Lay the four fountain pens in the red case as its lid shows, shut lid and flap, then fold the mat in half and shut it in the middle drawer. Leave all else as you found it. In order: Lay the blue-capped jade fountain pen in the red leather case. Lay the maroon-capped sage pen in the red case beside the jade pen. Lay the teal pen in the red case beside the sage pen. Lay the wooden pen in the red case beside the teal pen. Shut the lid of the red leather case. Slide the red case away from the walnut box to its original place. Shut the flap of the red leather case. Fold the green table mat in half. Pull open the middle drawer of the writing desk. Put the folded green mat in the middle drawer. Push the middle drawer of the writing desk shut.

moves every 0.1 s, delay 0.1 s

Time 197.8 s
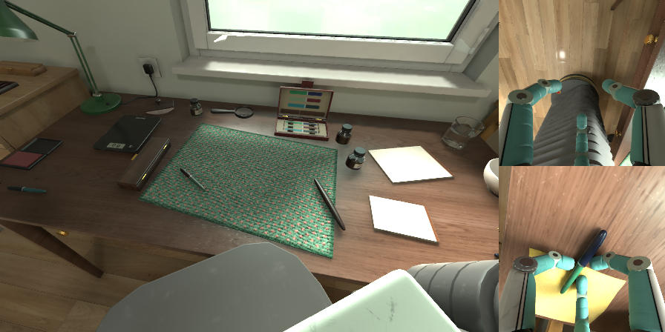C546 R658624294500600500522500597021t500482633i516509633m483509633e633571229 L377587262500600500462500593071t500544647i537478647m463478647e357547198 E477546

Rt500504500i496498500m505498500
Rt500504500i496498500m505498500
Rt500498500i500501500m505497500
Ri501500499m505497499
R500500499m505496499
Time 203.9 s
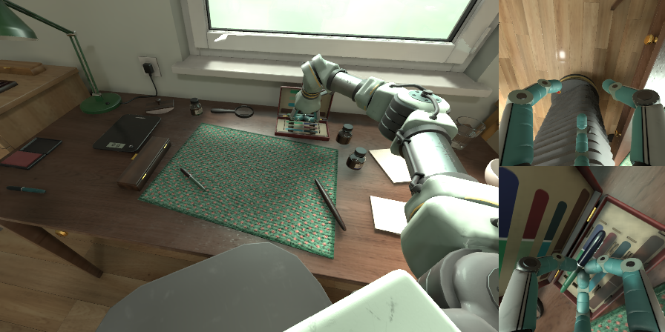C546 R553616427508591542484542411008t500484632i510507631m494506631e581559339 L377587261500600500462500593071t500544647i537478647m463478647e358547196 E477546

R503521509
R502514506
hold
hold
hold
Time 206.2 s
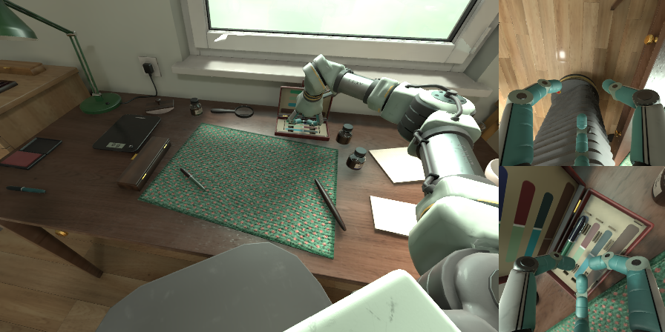C546 R550609412507590542486543411023t500481632i517510633m483510633e593555334 L377587261500600500462500593071t500544647i537478647m463478647e358547196 E477546

R457484432493476491500
R446490443490466487500
R439494453489459485500
R435497461488455484500
R434498465489453484500
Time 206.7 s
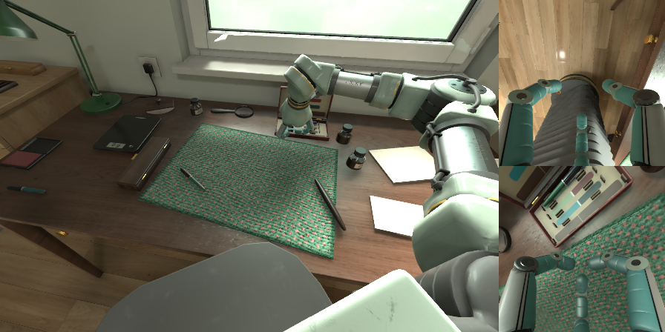C546 R530605390506594535531532410023t500481632i517510633m483510633e589549336 L377587261500600500462500593071t500544647i537478647m463478647e358547197 E477546

R435499466489452486500
R435499467489452487500
R436499468489452488500
R435499468489451489500
R435499468490451491500
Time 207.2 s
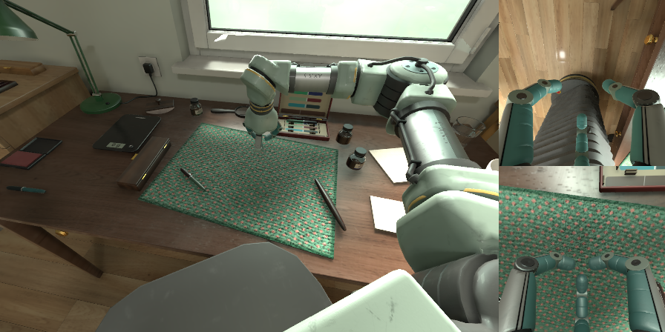C546 R505606378504597524584509446023t500481632i517510633m483510633e569543343 L377587261500600500462500593071t500544647i537478647m463478647e358547196 E477546

R435499468490451492500
R436499468490451493500
R436500468491450494500
R437502468491450495500
R438506467491450497500
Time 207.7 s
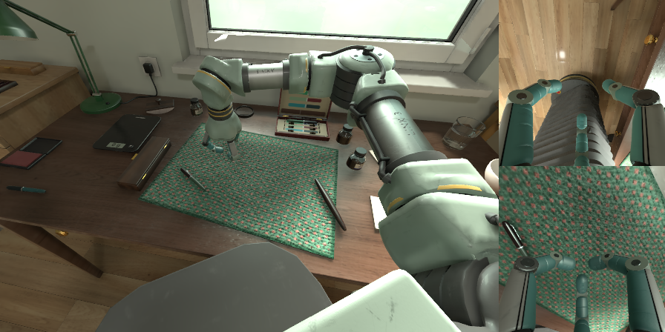C546 R479606365502599512599496510023t500481632i517510633m483510633e547540345 L377587261500600500462500593071t500544647i537478647m463478647e358547196 E477546

R440511467491450498500
R443516468491451499500
R453517473493458500500
R464515478495467500500
R478511485497479501500
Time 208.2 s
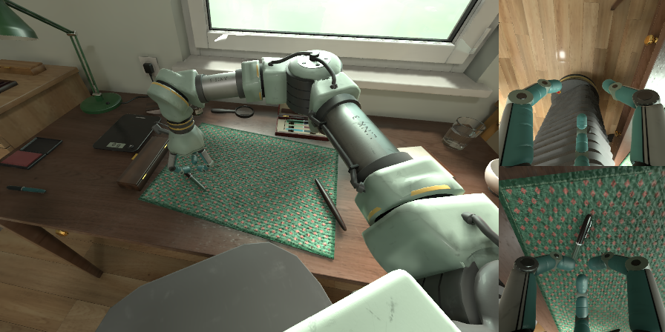C546 R458612354500600502575498566023t500481632i517510633m483510633e527543343 L377587261500600500462500593071t500544647i537478647m463478647e358547197 E477546

R488506491498488501500
hold
hold
hold
hold
hold
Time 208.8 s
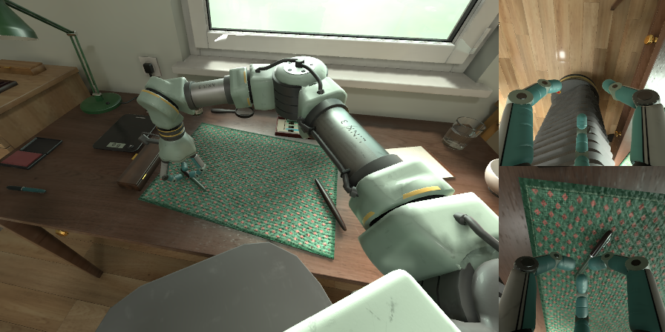C546 R454614352500600500568500573023t500481632i517510633m483510633e524544342 L377587261500600500462500593071t500544647i537478647m463478647e358547197 E477546

hold
hold
R502499500
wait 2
R506505504t500497501i503501500m498501500
R509511509500501499500
R512519513500502499500t500498500
R512522513
R509522510500502500500
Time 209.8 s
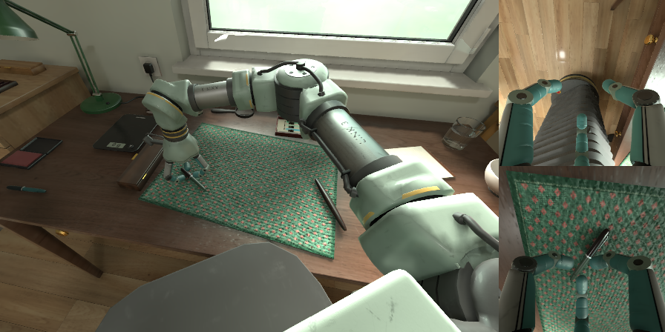C546 R456618354500600500569500572028t500478633i519511633m481511633e525547343 L377587261500600500462500593071t500544647i537478647m463478647e358547197 E477546

R506519505
R503513502
hold
hold
hold
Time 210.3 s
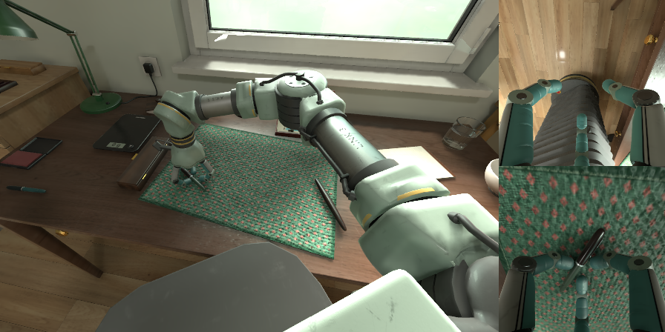C546 R458624356500600500570500572028t500478633i519511633m481511633e526550343 L377587261500600500462500593071t500544647i537478647m463478647e358547196 E477546

hold
Rt500505500i496498500m504498500
Rt500506500i495498500m505497500
Ri495498500
Rt500504500i495497500m505497500
Rt500498500i495497500m505497500
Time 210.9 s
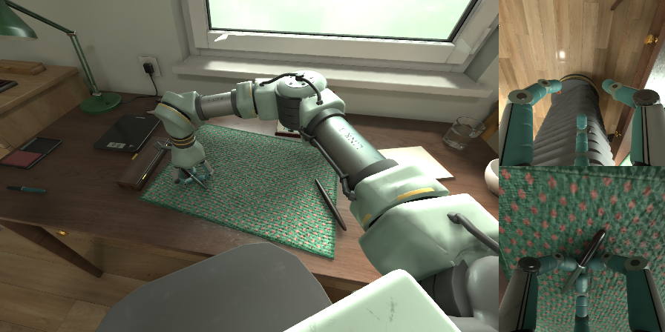C546 R458624356500600500570500571018t500483633i515509633m485509633e526550343 L377587261500600500462500593071t500544647i537478647m463478647e358547197 E477546

Ri500500499m505497499
Rm505496499
Rm505497499
Rt500502499i498499499m501499499
R501499499t500504498i495497498m503498497
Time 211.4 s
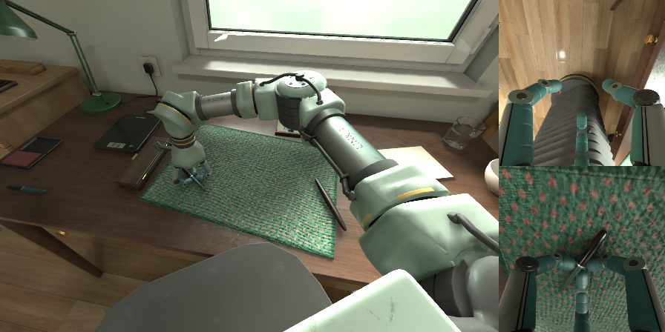C546 R458624356500600500570500571015t500481633i514508632m491505633e526550343 L377587261500600500462500593071t500544647i537478647m463478647e358547197 E477546

R502497499t500505498i494496497m503498496
R502487500500501500500
R505474501500504500500m503497498
R513460506501514500500
R523453511503525500500
